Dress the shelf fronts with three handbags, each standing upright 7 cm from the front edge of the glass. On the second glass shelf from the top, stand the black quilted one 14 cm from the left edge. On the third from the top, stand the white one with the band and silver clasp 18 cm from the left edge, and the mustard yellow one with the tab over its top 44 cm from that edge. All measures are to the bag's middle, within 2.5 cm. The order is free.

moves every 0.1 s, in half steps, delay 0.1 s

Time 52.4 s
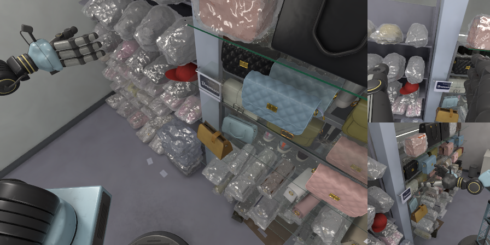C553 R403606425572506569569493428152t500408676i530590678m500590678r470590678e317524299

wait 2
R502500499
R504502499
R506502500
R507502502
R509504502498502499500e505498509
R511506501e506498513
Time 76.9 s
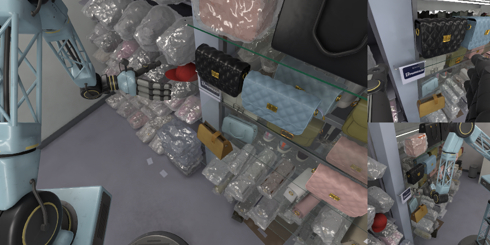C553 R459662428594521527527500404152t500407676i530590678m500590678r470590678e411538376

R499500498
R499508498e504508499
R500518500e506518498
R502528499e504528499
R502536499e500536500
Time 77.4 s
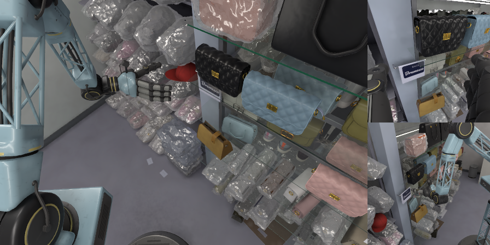C553 R459665428594521526527500404152t500407676i530590678m500590678r470590678e412540376

R500548500e499546504
R500554500e500552506
R500552500e499550504
R500546500e500546500
R500546500e500546500
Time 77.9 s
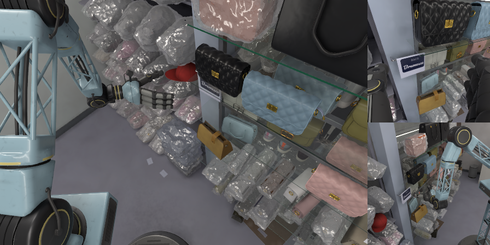C553 R459677428594521526527500404152t500407676i530590678m500590678r470590678e412551377

R500546500e500546500
R500544500e501544498
R500546500e502546499
R499544498e500544500
R500546500e500544500
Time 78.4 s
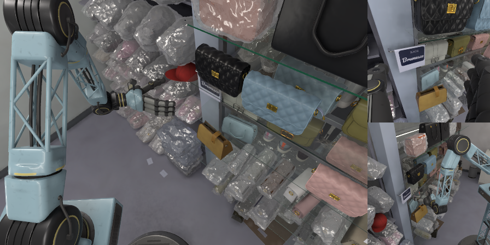C553 R459689428594521526527500404152t500407676i530590678m500590678r470590678e412563377

R500544500e499544498
R502546499e499546498
R500546500e500546500
R500546500e500544500
R500544500e500544500
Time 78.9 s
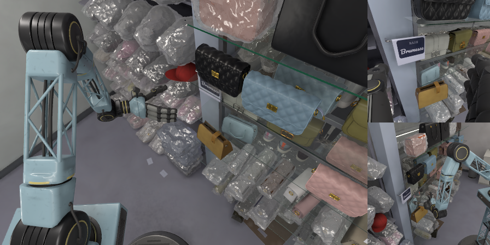C553 R459701428594521526527500404152t500407676i530590678m500590678r470590678e412575377

R500542500e499542498
R500544500e500544500
R500544500e500544500
R500540500e501540498
R499532498e500534492
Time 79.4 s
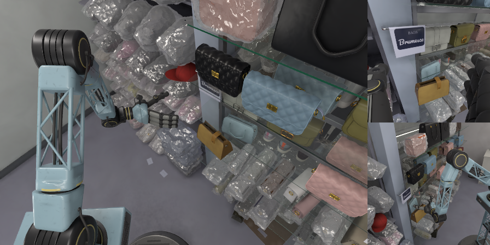C553 R459712428594520526527500404152t500407676i530590678m500590678r470590678e412586377

R499522498e500522492
hold
hold
hold
hold
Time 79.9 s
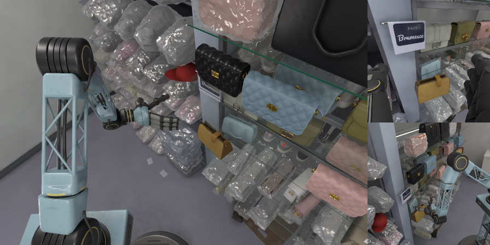C553 R459715428594521526527500404152t500407676i530590678m500590678r470590678e412591376

hold
R518502489500494500500
R537504475499486498500
R562506460499478498500
R574508453501472498500
R585508446501468498500
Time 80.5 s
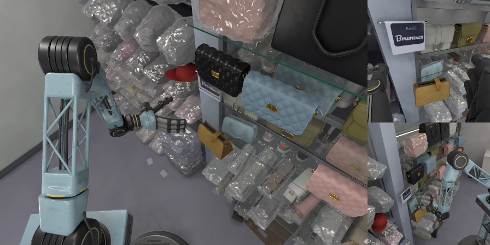C553 R468716423591520537537500407152t500407676i530590678m500590678r470590678e415590375

R586508442499466498500
R586508442499466498500
R586508443501468498500
R587508447501468498500
R586508452502468499500
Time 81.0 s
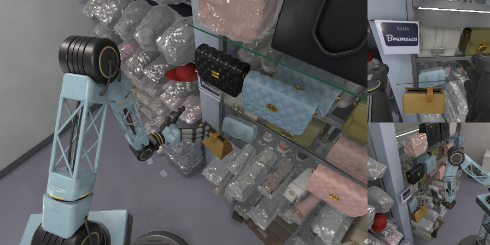C553 R489718410577518561562500422152t500407676i530590678m500590678r470590678e432589370

R588508459502468499500
R592510473499468498500
R592512489499468498500
R589510501499470498500
R574508505500474500500
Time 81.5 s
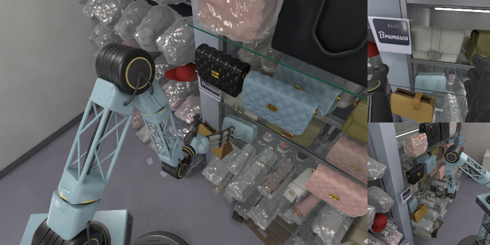C553 R511721404557518580581500442152t500407676i530590678m500590678r470590678e454594364

R555506506500482500500
R530502504500490500500
hold
hold
R498500501
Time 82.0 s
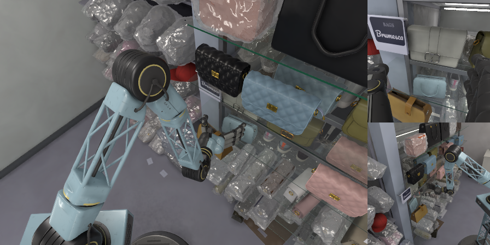C553 R521722405548518586587500451152t500407676i530590678m500590678r470590678e463597360

R502500501
R520504511499496498500
R542506524499490498500
R568510537500484500500
R584512543500480500500e540534495
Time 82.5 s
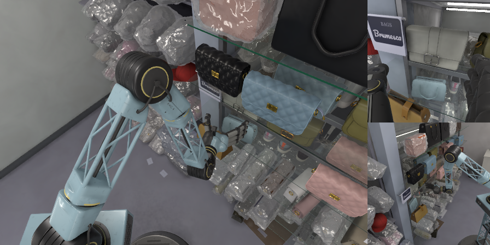C553 R526723409544517588589499455152t500407676i530590678m500590678r470590678e465599360

R579510539500480500500e536534496
R558508530498486501500e527528499
R533502516500494500500
R512500505500498500500
hold
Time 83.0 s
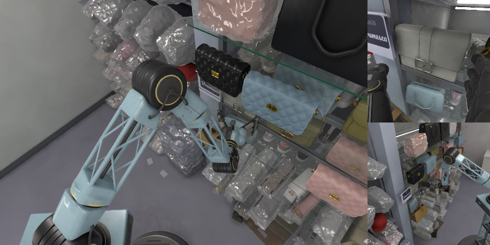C553 R540725417533517593594500467152t500407676i530590678m500590678r470590678e473606360

hold
Rt500493497
Rt500486492
Rt500482488
Rt500485490
hold
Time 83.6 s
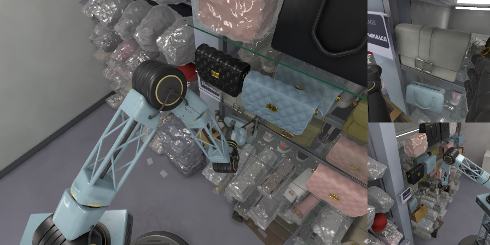C553 R540725417533517593594500467152t500394668i530590678m500590678r470590678e473606359

Rt500496497
hold
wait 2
R506500509500494500500
R515500519500490500500
R526500526500494500500
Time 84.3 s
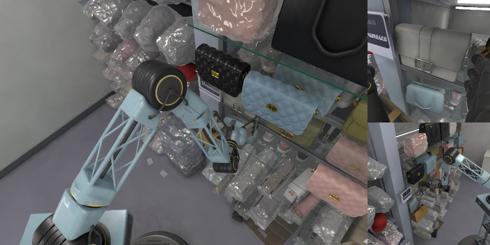C553 R540725418532517593595500468152t500387663i530590678m500590678r470590678e473606359

R529498530500502500500
R526498534500510500500
R526500536500514500500
R527500538500516500500
R526500536500514500500
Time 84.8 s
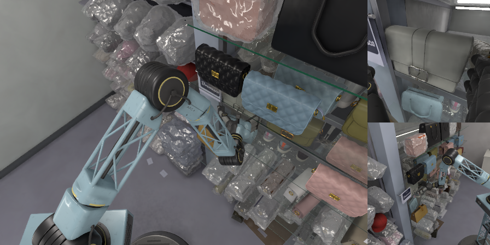C553 R547725426534517593594500466152t500387663i530590678m500590678r470590678e474608361

R527498538500512500500
R527498538e490510515
R529498538
R526498534500496500500
R519498526500490500500
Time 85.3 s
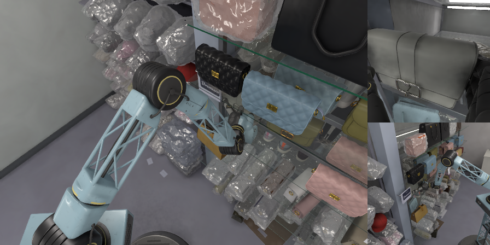C553 R555725436541517590591500459152t500387663i530590678m500590678r470590678e472611364

R514500513499486498500
R508500506500486500500
R504500505500486500500
R504498507500484500500
R504500507500484500500
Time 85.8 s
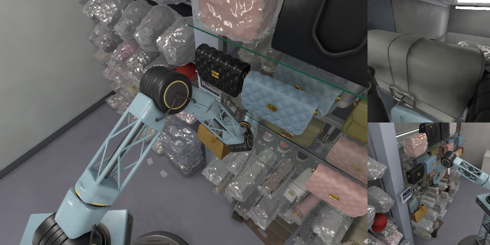C553 R558725440531517594595500469152t500387663i530590678m500590678r470590678e476614363

R504500507500486500500
R502500508500488500500
R500498506499490498500
hold
hold
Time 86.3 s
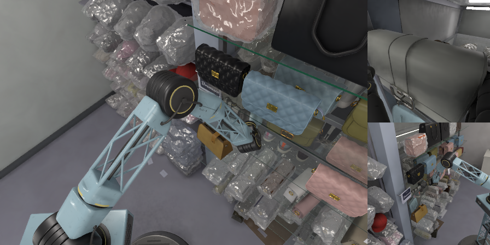C553 R558725442520517596598500480152t500387663i530592678m500591678r470590678e480618361

hold
R508500506
R515500510498498501500
R513500509
R507500502500498500500
